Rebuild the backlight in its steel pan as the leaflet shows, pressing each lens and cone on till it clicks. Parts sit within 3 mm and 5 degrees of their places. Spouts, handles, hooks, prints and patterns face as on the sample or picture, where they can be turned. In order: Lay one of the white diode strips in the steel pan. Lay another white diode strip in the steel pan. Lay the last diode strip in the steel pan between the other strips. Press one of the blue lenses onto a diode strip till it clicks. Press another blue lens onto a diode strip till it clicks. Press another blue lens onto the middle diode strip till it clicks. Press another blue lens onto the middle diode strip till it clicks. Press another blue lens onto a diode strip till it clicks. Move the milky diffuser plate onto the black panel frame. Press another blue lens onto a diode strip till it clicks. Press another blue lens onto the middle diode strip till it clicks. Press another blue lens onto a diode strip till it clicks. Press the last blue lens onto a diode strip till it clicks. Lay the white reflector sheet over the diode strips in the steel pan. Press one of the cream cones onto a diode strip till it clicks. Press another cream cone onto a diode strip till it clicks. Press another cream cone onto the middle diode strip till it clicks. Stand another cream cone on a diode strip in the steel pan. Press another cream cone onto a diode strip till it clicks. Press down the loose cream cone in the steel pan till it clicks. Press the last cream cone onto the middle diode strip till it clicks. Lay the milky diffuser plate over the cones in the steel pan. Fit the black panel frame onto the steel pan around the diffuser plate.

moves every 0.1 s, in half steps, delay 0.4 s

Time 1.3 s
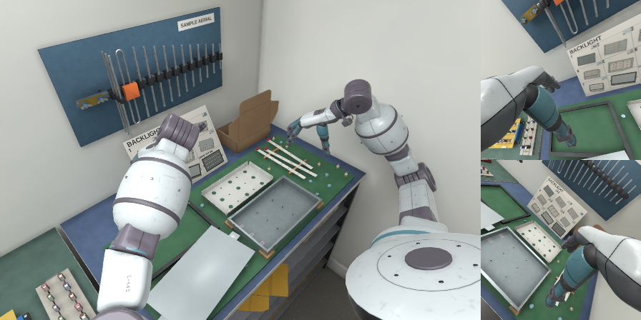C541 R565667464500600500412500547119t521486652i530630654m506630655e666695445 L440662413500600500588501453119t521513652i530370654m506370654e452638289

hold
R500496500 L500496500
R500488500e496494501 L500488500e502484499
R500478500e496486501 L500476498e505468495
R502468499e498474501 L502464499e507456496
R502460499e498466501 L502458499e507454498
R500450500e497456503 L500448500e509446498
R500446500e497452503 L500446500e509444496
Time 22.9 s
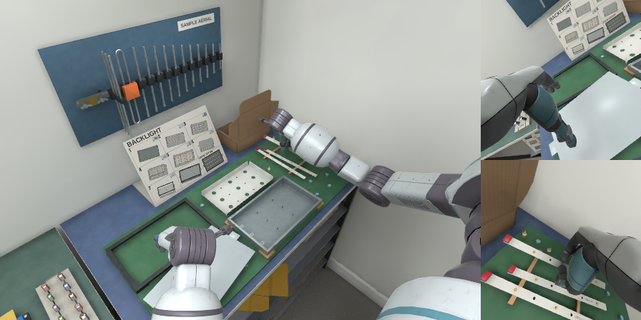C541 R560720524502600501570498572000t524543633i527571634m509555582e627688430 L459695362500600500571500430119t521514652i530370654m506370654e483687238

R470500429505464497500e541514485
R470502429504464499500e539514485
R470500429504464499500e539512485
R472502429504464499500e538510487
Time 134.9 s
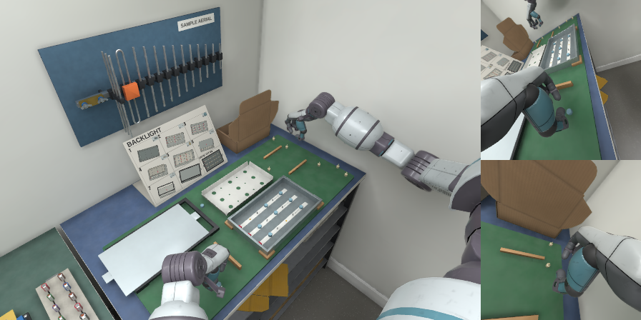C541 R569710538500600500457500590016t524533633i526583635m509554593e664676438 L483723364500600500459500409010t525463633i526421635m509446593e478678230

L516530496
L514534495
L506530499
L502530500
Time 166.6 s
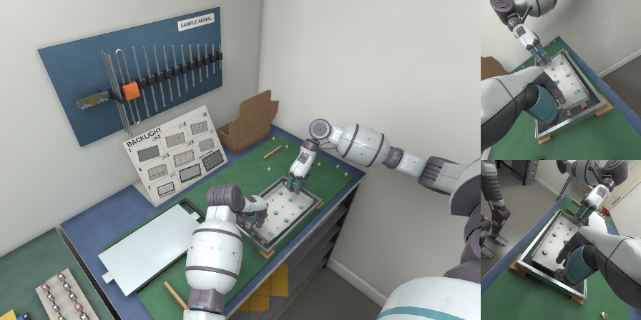C541 R563718460500600500430500429014t521541653i530575655m506575655e677677434 L514718411500600500430500429014t521459653i529426654m506426654e483690287

hold
hold
L500498502
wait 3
Lt499502501i500497501
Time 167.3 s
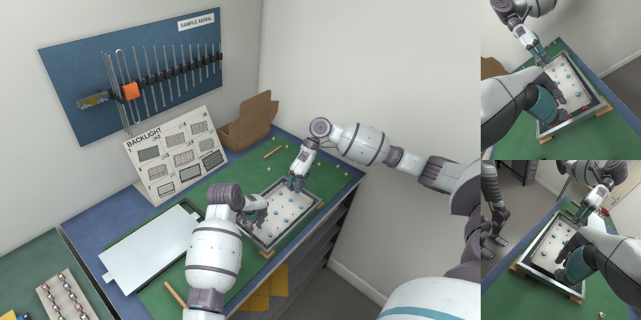C541 R563717460500600500430500429014t521541653i530575655m506575655e677676434 L514717410500600500430500429013t522459653i529426655m506425654e482690287

Lt499513503i499484503m500508493
Lt499532503i496464503m501521471
Lt501542500i494455498m502520451
Lt501541496i494464494m502509452
Li496481495m501500473
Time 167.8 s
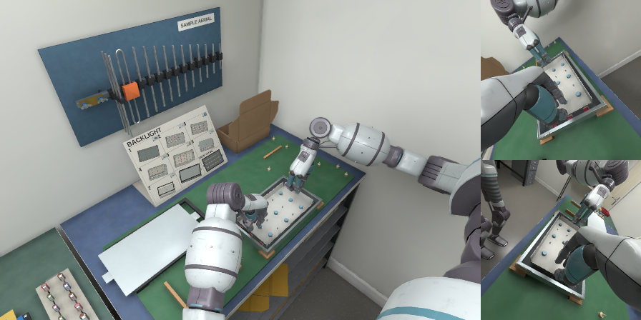C541 R563717460500600500430500429014t521541653i530575655m506575655e677676434 L514717411500600500430500429014t521459653i529425655m506425654e482690287

Lm500500491
Lm500499496
hold
Rt500499501i500503501m500499499
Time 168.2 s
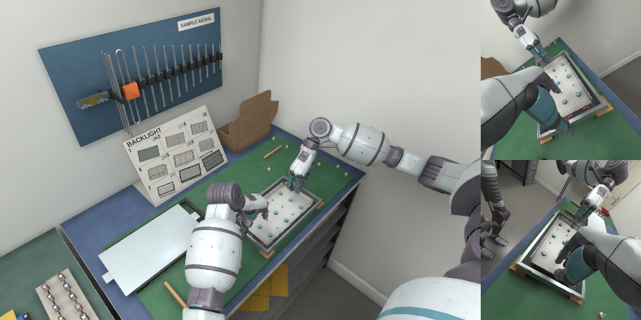C541 R563717460500600500430500429014t521541653i530575655m506575655e677676434 L514717411500600500430500429067t521502655i524381656m508448605e482690287

Rt500487503i499516503m501492493
Rt500468503i496535503m502479471
Rt500458500i494542499m502482453
Rt500459496i493537495m502491452
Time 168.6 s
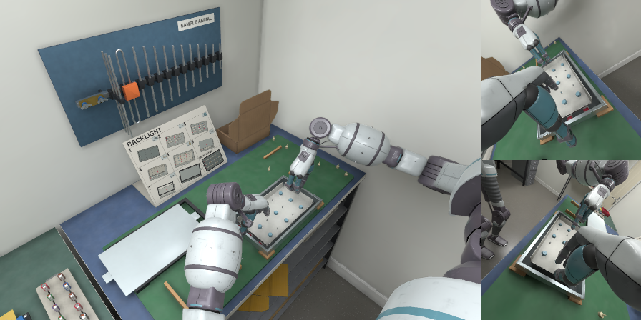C541 R563717460500600500430500429014t521541653i530575655m506575655e677676434 L514717411500600500430500429085t521513652i522371653m508446594e482690287

Rm501499473
Rm500500490
Rm500501495
hold
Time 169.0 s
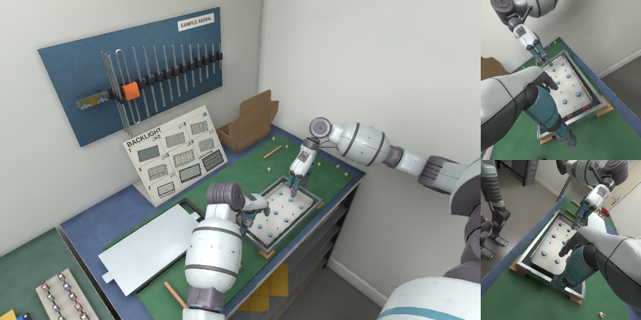C541 R563717460500600500430500429050t521512656i526609658m508554623e677676434 L514717411500600500430500429085t521514652i522371653m508445593e482690287

hold
hold
hold
hold
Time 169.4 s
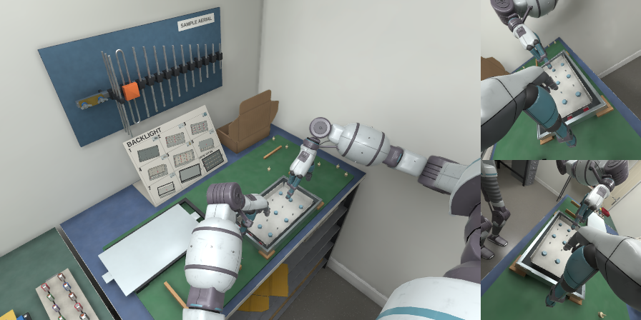C541 R563717460500600500430500429084t521486652i522628653m508554595e677676434 L514717411500600500430500429085t521514652i522371653m508445593e482690287

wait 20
R490502514500504500500t500507502i499497501 L497482497500496500500t500493501i500502501
R483502529500508500500t500511501i499494501 L494466492500492500500t500490501i500506502
R476502537500510500500t500513501i499491501 L483466484500482500500t500488501i500509502
R473504543502512500500t500512500i500491500 L473478475500472500500t500489500i500510501
R470506546502514500500t500510500i500494499 L466488469500466500500t500490500i500510500
R468504546500514500500t500510500 L465494467500464498500t499490500i499509500
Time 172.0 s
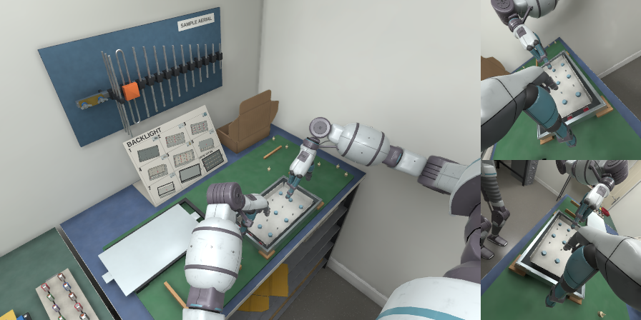C541 R562717461500600500429500430084t521487652i522627653m508555593e676677434 L514716410500600500430500428084t522512652i522371653m508445593e482689287

R470504546500514500500t500509498i500495499 L465502465500464498500t500491499i500510500
R470504546502514500500t501510492i500493500 L465500467500464500500t501490493i500510498
R472506547502514499500t502511485i500490495 L466500469500464502500t502488485i500510493
R472504547502512499500t502510483i501490490 L467500467500464502500t502490483i501509488
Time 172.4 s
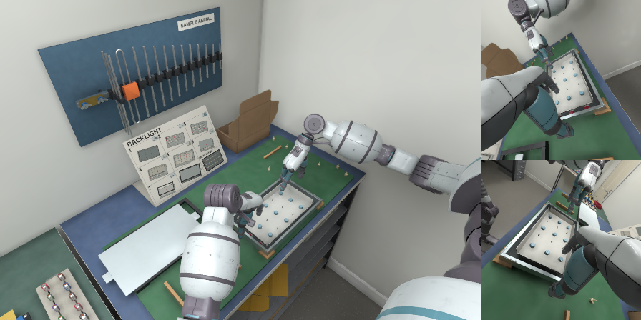C541 R556718470500600499423500436060t521504653i521613656m508555593e669677436 L509710406500600500445500416062t522496653i522384655m508445593e480689280

R470504546502512500500i502490485 L467502467500466500500t501494488i502508485
R472504547502514500500t501506494i503492485 L465502467500464500500t501495494i503508488
R471504544502514500500t500508498i502491491 L467502467500464500500t500493498i502509493
R473506545502514500500t500510499i502491496 L467500467500464500500t500497499i501509498
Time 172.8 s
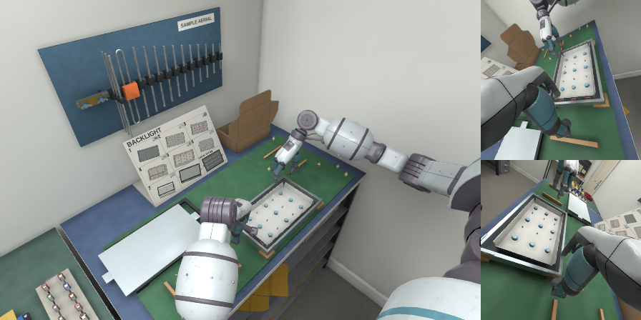C541 R550719480500600499417500445041t523518645i521604654m508555593e661678438 L502710398500600500470500404040t523482646i522398652m508445593e480690268

R475506543502512500500t500507500i501490500 L467500467498464500500t500496499i500502499
R474506539502512500500i501490500 L465500467498464501500t500495500i500503500
R476508537502510500500t500503500i500495500 L464500469500464502500t500502499i500504499m500500499
R479508534502510500500t500506500i501495500 L467502467500464502500t500502499i501506498m500500497
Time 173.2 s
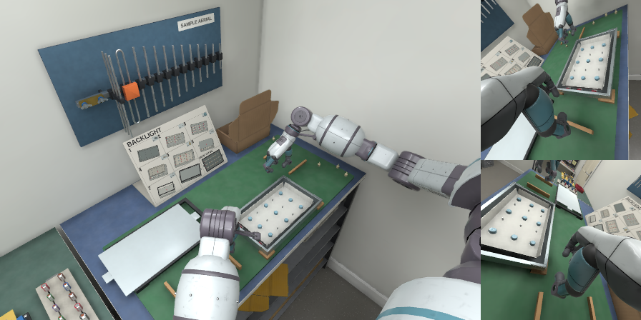C541 R543720490500600499412500453026t524527634i524591636m508555593e652677440 L494710391500600501497501400026t524473634i525410636m508445593e482692258

R483512527502508500500t500497499i500498499 L467500467500464502500t500499500i500501500m500501500
R489512520502506500500t501499498i501495498m500500497 L467500467500464500500m500500501e510502478
R493508511t500499500i500499500m500499500 L467500467498464500500
Rt500503501m500500501 L467500467498466501500t500498500i500499500
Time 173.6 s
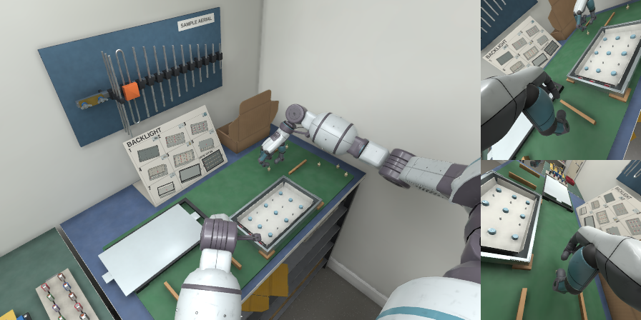C541 R538721499500600499408500461012t524535634i526580636m508555593e644676441 L487710384500600500525500403019t524469633i525416635m508445593e485693250

Rt500504501 L468502470500466502500
Rt500501500i500499500 L472502472500468502500
Rt500502499i500497499m500500499 L480500481498478500500
Rt500502500i500499500m500500501 L486500488498486500500
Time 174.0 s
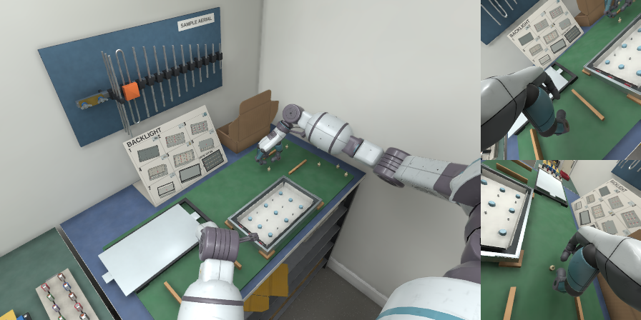C541 R535724503500600500406500465010t524535632i527576634m508554591e639675442 L479710376501600500551500414017t524468633i526417635m508446593e488694245

Rt500502499i500499499m500500499 L493502494
Rt500501500i500501500m500500501 L499502498500498502500
hold
Ri500501501
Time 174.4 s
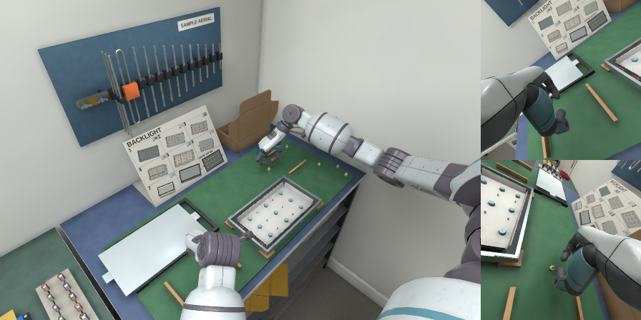C541 R535724503500600500406500465007t524538633i526576635m508555593e640675442 L473710370501600501569500427016t524467633i526416635m508445593e490696243

hold
hold
hold
hold
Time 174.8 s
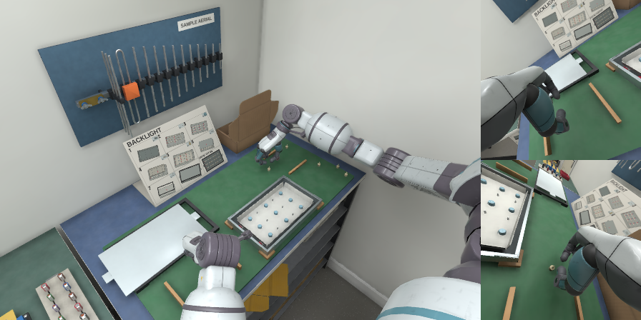C541 R535724503500600500406500465005t524540633i527576635m508554593e640675442 L472710369500600500571500430016t524467633i526416635m508445593e491696242

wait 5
R504514491t500499500i500502500
R508528483
R507536487
R503532495
R500530498
R500526500
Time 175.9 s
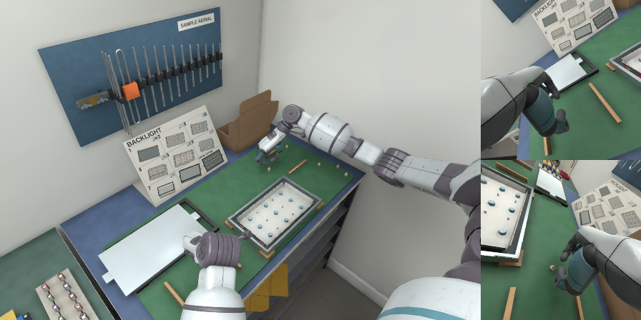C541 R535725503500600500406500465006t524540633i527576636m508554593e640676441 L472710370500600500571500430016t524467633i526416635m508445593e491696243

R500514500
Ri499501501
hold
hold
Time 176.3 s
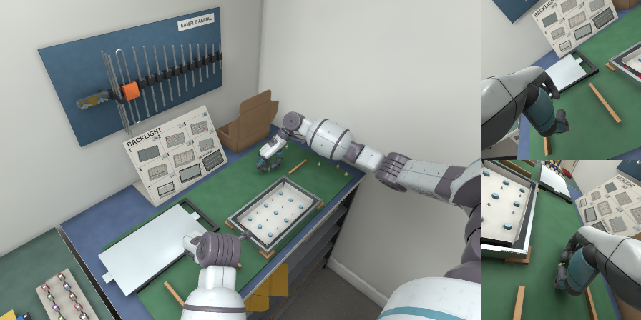C541 R536732501500600500406500465007t524539633i527578636m508554593e641679439 L473710370500600500571500430016t524467633i526416635m508445593e491696243

R501500502t499499501
R503494503t500501501i500500502
Rt500505500i500496501
hold
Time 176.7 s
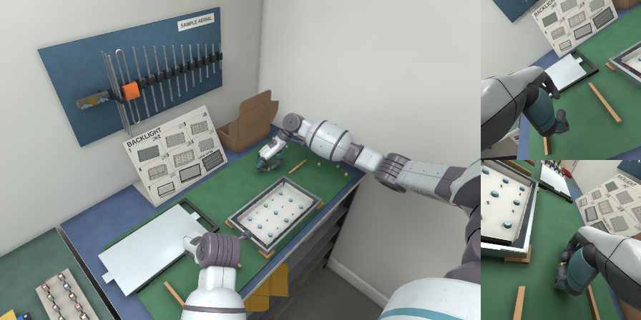C541 R536733501500600500406500465007t524539633i526577634m508554593e641679439 L473710369500600500571500430016t524467633i526416635m508445593e491696242

R500498500t500504500i501494500
Rt500503500i501495500
Rt500499499i500499499 L500500500
Rt501503497i501497497m500500497
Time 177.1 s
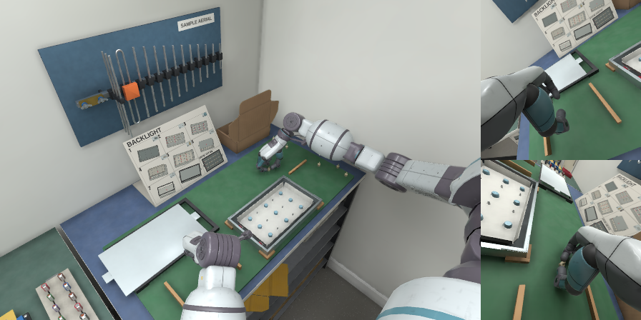C541 R536732501500600500406500465003t524541633i526575636m508554593e641679439 L472710370500600500571500430016t524467633i526416635m508445593e491696243

Rt501506496i501494496m500499496
R500498500t501507497m500499496
R500484500t501507497i501493497m500500496
R499468496m500500496
